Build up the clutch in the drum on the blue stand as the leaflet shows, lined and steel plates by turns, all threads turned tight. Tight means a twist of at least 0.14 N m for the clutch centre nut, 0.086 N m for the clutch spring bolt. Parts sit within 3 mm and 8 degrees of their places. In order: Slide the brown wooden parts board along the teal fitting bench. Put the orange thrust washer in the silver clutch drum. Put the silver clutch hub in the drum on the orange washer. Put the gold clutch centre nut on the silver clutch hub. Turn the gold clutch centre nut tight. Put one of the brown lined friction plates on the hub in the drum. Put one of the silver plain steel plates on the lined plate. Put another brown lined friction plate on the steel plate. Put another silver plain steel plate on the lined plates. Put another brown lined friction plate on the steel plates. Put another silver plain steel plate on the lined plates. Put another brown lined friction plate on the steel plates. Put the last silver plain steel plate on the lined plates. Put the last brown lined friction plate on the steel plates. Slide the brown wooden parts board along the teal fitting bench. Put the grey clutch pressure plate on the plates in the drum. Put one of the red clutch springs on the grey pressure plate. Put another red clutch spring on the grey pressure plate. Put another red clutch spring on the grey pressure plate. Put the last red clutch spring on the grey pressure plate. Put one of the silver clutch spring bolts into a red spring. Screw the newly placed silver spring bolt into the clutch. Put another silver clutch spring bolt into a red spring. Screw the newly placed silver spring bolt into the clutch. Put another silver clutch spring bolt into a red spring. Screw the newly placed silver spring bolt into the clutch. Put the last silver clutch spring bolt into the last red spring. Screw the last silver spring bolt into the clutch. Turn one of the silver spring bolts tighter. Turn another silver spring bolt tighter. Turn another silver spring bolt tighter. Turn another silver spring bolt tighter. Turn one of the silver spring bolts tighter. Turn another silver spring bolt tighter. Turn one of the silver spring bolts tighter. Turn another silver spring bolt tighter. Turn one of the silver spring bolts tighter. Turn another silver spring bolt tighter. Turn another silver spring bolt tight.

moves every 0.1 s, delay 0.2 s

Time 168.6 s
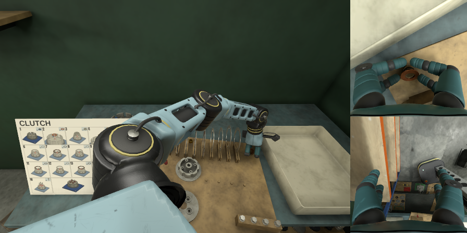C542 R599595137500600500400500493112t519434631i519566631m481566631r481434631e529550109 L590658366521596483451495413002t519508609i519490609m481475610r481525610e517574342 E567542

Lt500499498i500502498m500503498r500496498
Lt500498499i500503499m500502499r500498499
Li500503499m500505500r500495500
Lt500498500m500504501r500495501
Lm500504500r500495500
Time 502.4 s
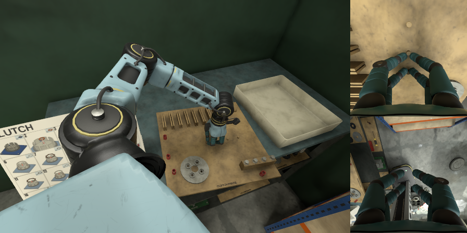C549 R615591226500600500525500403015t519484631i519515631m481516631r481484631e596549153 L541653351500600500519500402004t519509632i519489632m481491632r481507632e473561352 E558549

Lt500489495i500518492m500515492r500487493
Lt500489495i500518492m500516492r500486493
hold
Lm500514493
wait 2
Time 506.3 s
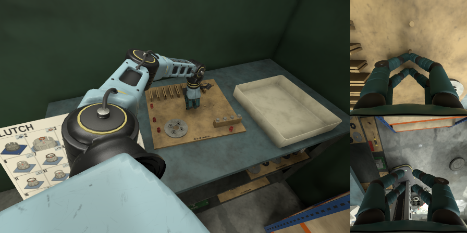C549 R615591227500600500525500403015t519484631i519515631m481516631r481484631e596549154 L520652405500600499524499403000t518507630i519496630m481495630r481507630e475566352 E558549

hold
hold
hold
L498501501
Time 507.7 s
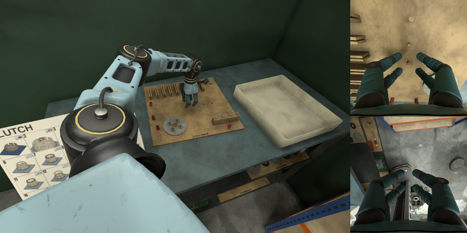C549 R615591226500600500525500403015t519484631i519515631m481516631r481484631e596549153 L515644402500600501529501404046t519533632i519470632m481470632r481532631e460559351 E558549

L461507434499485500500r500519499
L469512445498488500500
L477513459498491500500
L486509474
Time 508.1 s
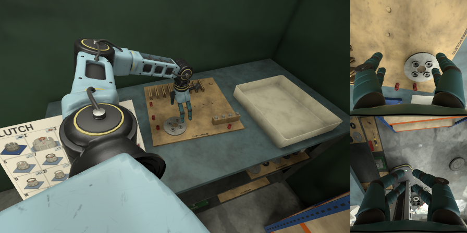C549 R615591226500600500525500403015t519484631i519515631m481516631r481484631e597549153 L503643383500600502543502410112t519565631i519436631m481436632r481565631e442555345 E558549

L492505486
hold
hold
L499500498
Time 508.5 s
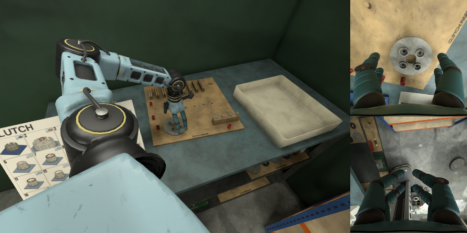C549 R615591226500600500525500403015t519484631i519515631m481516631r481484631e597549153 L499646374500600501549500413112t519566631i519434631m481434631r481566631e438554344 E558549

hold
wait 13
L500501499
L500503498
L500505498
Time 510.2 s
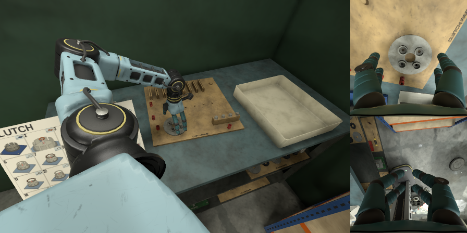C549 R615591226500600500525500403015t519484631i519515631m481516631r481484631e596549153 L499646374500600500549500413112t519566631i519434631m481434631r481566631e438554344 E558549

L500506497
L501507497
L501507497
L501507498
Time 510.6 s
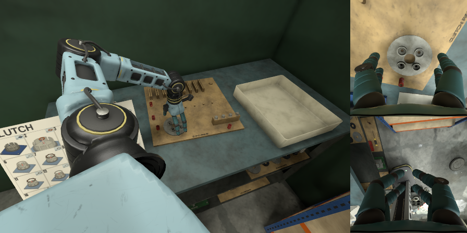C549 R615591226500600500525500403015t519484631i519515631m481516631r481484631e596549153 L499648373500600500549500413112t519566631i519434631m481434631r481566631e439555344 E558549

L500507499
L499507499
L499507499
L499507499
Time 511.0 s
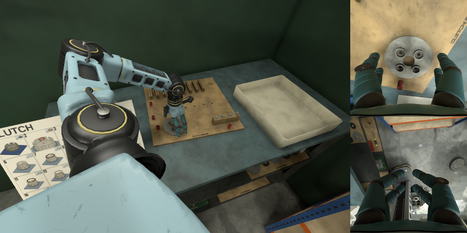C549 R615591226500600500525500403015t519484631i519515631m481516631r481484631e596549153 L499650373500600500549500413112t519566631i519434631m481434631r481566631e440555345 E558549

L500507499
L500507499
L500506499
L499504499
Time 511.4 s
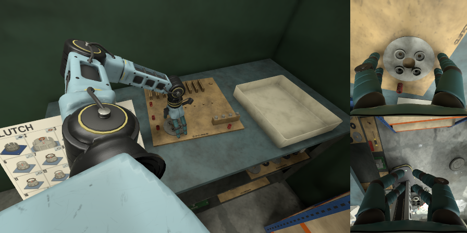C549 R615591226500600500525500403015t519484631i519515631m481516631r481484631e596549153 L499653373500600500549500413112t519566631i519434631m481434631r481566631e441556345 E558549

hold
L499499499
hold
Lr500499500
hold
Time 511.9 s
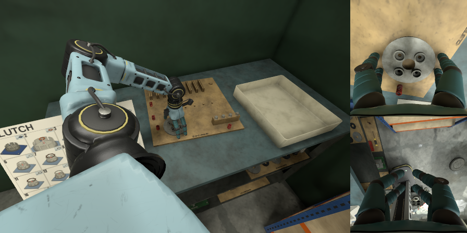C549 R615591226500600500525500403015t519484631i519515631m481516631r481484631e596549153 L499653373500600500549500413112t519566631i519434631m481434631r481566631e442556345 E558549

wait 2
Lt500493500i500508500m500507500r500492500
Lt500487500i500512500m500512500r500487500
Li500512500m500512500
Lt500496500i500506500m500506500r500495500
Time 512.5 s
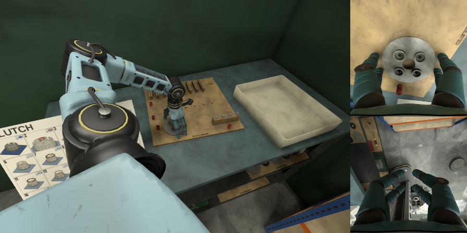C549 R615591226500600500525500403015t519484631i519515631m481516631r481484631e596549153 L499653373500600500549500413110t519562631i519437631m481437631r481563631e442556345 E558549

Lt500495502i500511503m500511503r500491503
Lt500488504i500522505m500522505r500480505
Lt500482504i500529505m500529505r500472504
Li500528504m500527504r500472503
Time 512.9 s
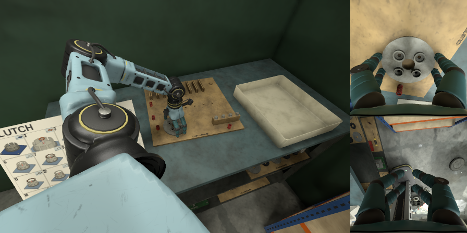C549 R615591226500600500525500403015t519484631i519515631m481516631r481484631e596549153 L499653373500600500549500413101t519558631i519441631m481441631r481558632e442556345 E558549

Lm500527503
Lt499483502i500528503
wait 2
L500488499
L499474499
L495454501
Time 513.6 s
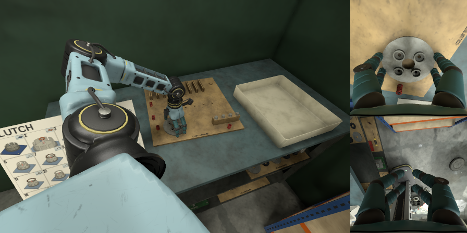C549 R615591226500600500525500403015t519484631i519515631m481516631r481484631e596549153 L499652373500600500549500413100t519557632i519441632m481441632r481558632e441556345 E558549

L488441503
L472437508
L455441515500501500500
L436456523500502500500e462490469
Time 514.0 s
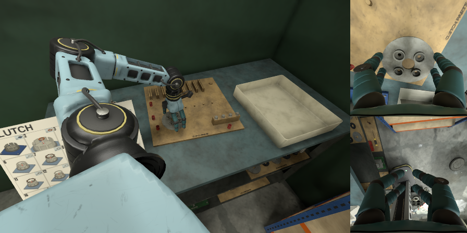C549 R615591226500600500525500403015t519484631i519515631m481516631r481484631e596549153 L496638374500600500549500413100t519557632i519441632m481441632r481558632e434552341 E558549

L421471530500503501500
L411484531500503501500
L406493528500503501500
L406496521500503500500
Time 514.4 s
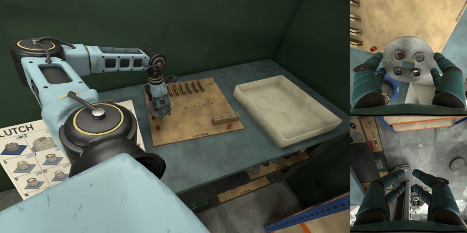C549 R615591226500600500525500403015t519484631i519515631m481516631r481484631e597549153 L475627383500600500546500411100t519557632i519441632m481441632r481558632e423549331 E558549

L407498513e479498472
L408498504500503501500
L410498497
L413499493501503501500
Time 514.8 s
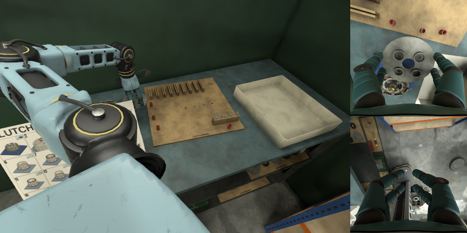C549 R615591226500600500525500403015t519484631i519515631m481516631r481484631e597549153 L447626388501600500544499410100t519557632i519441632m481441632r481558632e416547322 E558549

L420501492e488501479
L439509494501502501500e493505488
L460516497e497509495
L479514498
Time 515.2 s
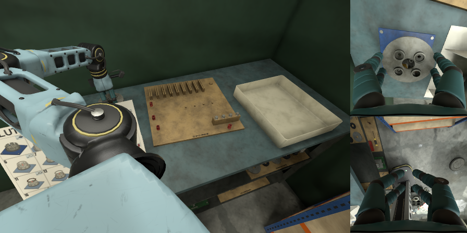C549 R616591227500600500525500403015t519484631i519515631m481516631r481484631e597549154 L422627387501600500541500409100t519557632i519441632m481441632r481558632e412547315 E558549

L491509499
hold
hold
hold
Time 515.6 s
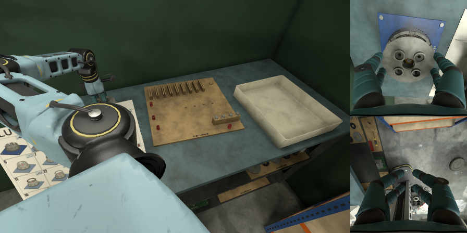C549 R616591227500600500525500403015t519484631i519515631m481516631r481484631e597549153 L417631386500600500541500409100t519557632i519441632m481441632r481558632e412549314 E558549

hold
hold
hold
L501498498
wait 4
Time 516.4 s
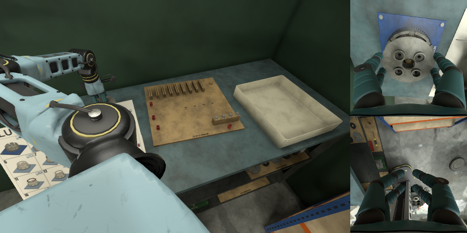C549 R616591227500600500525500403015t519484631i519515631m481516631r481484631e597549153 L417631386500600500541500409100t519557632i519441632m481441632r481558632e412549314 E558549

L499505498
L499510498500501499500
L499515498
L499516498t499487502i501521503m501521503r501480503
L499512498t500496501i500507502m500507502r500493502
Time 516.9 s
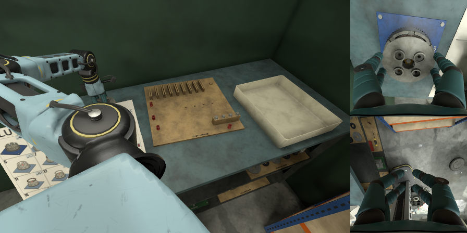C549 R616591227500600500525500403015t519484631i519515631m481516631r481484631e597549153 L417633386500600500540500408100t519557632i519441632m481441632r481558632e412550315 E558549

Lt500501500i500499500m500499500r500501500
Lt500503500i500497500m500497500r500503500
Lt500505500i500496500m500496500r500505500
Lt500507500i500495500m500495500r500506500
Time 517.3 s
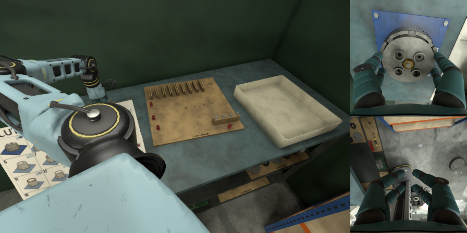C549 R616591227500600500525500403015t519484631i519515631m481516631r481484631e597549153 L417637386501600500540500408103t519559632i519440632m481440632r481559632e412551316 E558549

Lr500506500
Lr500503499
Lt499501500
hold
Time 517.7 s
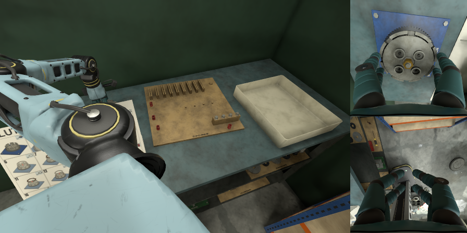C549 R616591227500600500525500403015t519484631i519515631m481516631r481484631e597549153 L417637386501600500540500408112t519566631i519434632m481435632r481566632e412551316 E558549

hold
L503488498500499500500
L510480498500497500500t500494499i500506499m500506499r500494500
L530479498499493500500t500488499i500512499m500512499r500488500
L551485498498487500500r500488500e505493509
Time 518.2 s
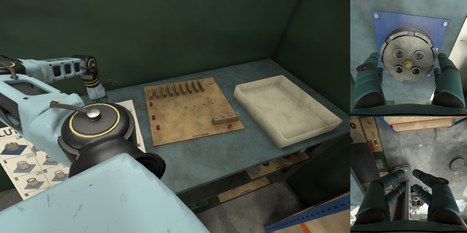C549 R616591227500600500525500403015t519484631i519515631m481516631r481484631e597549153 L418635386501600500541500409112t518565632i519435632m481435632r481565631e412550315 E558549

L570492499497483500500t500489500i500511500m500511500r500489500e510498518
L581497501497480500500t500487500i500512500m500512500r500489500
L587500502497479500500t500487500i500512500m500512500r500489500
L589501502497478500500t500488500i500512500m500511500r500489500
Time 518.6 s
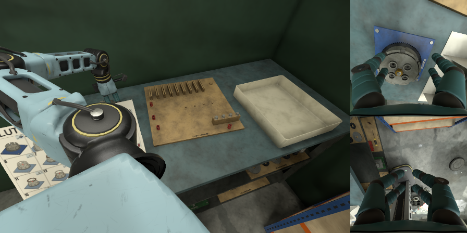C549 R616591227500600500525500403015t519484631i519515631m481516631r481484631e597549154 L436631386500600498554498416086t518550631i519448631m481449631r481551631e414548319 E558549

L590502501497478500500t500488500i500512500m500511500r500489500
L589501500497478500500t500488500i500512500m500512500r500489500
L589501497497478500500t500488500i500512500m500512500r500489500
L589501495497477500500t500488500i500512500m500512500r500488500
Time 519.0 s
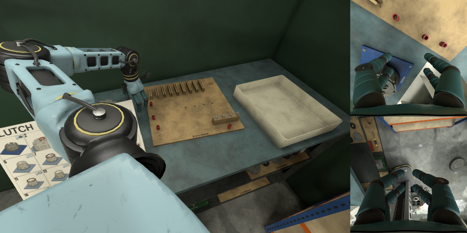C549 R615591227501600500525500403015t519484631i519515631m481516631r481484631e597549153 L463631387500600495572496431057t518535631i519462631m481462631r481539631e423549331 E558549

L588501492497477500500t500490500i500512500m500512500r500488500
L588501489497478500500t500495500i500507500m500510500r500488500
L587501485497478501500t500497500i500506500m500506500r500494500
L586501482497478501500t500499500i500502500m500502500r500498500
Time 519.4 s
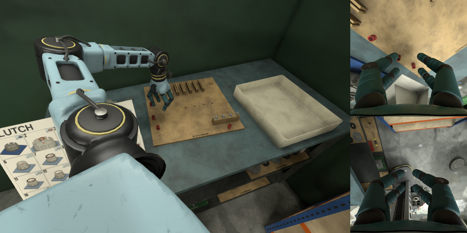C549 R615591226501600500525500403015t519484631i519515631m481516631r481484631e597549153 L490632386501600491587495451032t518523631i519475631m481475631r481526631e436552342 E558549

L585501479497478501500t500494499i500508498m500507498r500494498e557511524
L585501476497478501500t500499500i500501500m500501500r500498500e559509519
L585500474497478502500t500496499i500507498m500508498r500492498e562507515
L584500472497478502500t500502501i500499501m500499501r500501501e566507511
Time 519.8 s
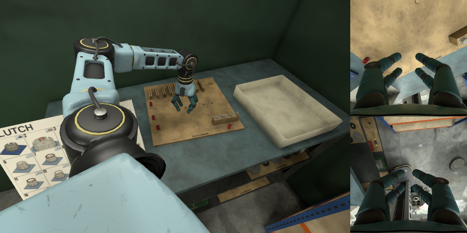C549 R615591226501600500525500403015t519484631i519515631m481516631r481484631e596549153 L517633380502599488596495472023t518519631i519480630m481480631r481520631e452556349 E558549

L584501472498478502500r500501500
L583501472498478502500m500497501
L580502474498479502500t500501500
L573504477498481502500i500499500
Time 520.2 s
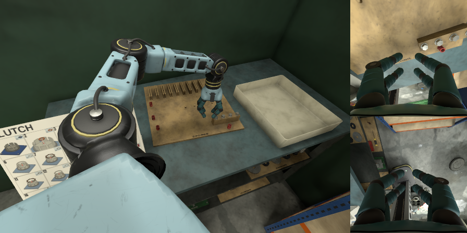C549 R615591226501600500525500403015t519484631i519515631m481516631r481484631e596549153 L546634371502599485600498499025t518521631i519480631m481480631r481520631e473559352 E558549

L555511484498486501500
L534517490499491500500
L516516495500495500500
hold
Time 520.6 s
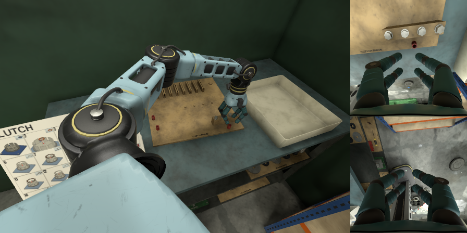C549 R615591226500600500525500403015t519484631i519515631m481516631r481484631e596549153 L562636367502598483599500513026t518521631i519479631m481479631r481521631e491562349 E558549

hold
hold
hold
hold
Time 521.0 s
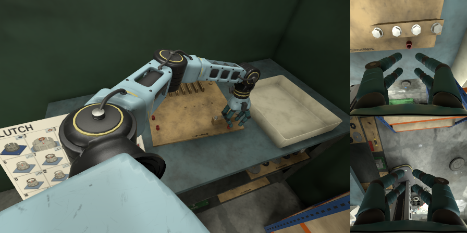C549 R615591226500600500525500403015t519484631i519515631m481516631r481484631e596549153 L564639366502599483599500515026t518521631i519479631m481479631r481521631e494563348 E558549

hold
hold
L498499500
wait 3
L499508500
L499517500
L500523499
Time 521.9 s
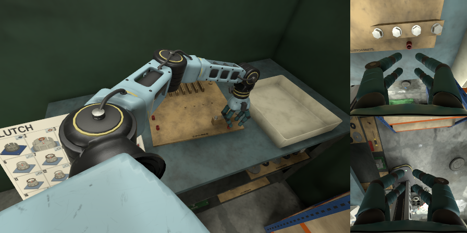C549 R615591226500600500525500403015t519484631i519515631m481516631r481484631e596549153 L564639366502599483599500515026t518521631i519479631m481479631r481521631e494564348 E558549

L500524499
L500522499
L499520499
L499513499
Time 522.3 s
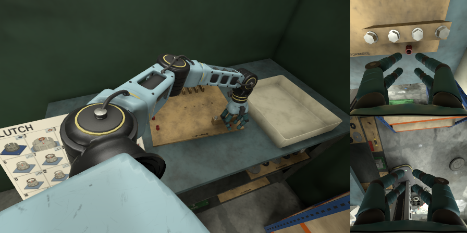C549 R615591226500600500525500403015t519484631i519515631m481516631r481484631e596549153 L564647366502598483599501515026t518521631i519479631m481479631r481521631e496567347 E558549

hold
hold
hold
L499500499t500495500i500505500m500505500r500496500
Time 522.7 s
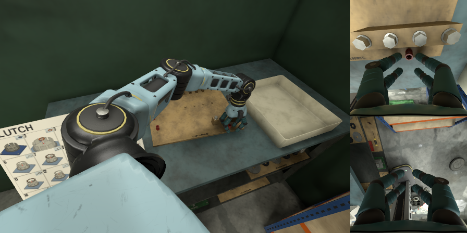C549 R615591226500600500525500403015t519484631i519515631m481516631r481484631e596549153 L564650366502599483599500515026t518521631i519479631m481479631r481521631e497569346 E558549

hold
Lt500495500i500505500m500506500r500496500
Lt500495500i500506500m500506500r500496500
Lt500495500i500505500m500506500r500496500
Lt500495500i500505500m500506500r500496500
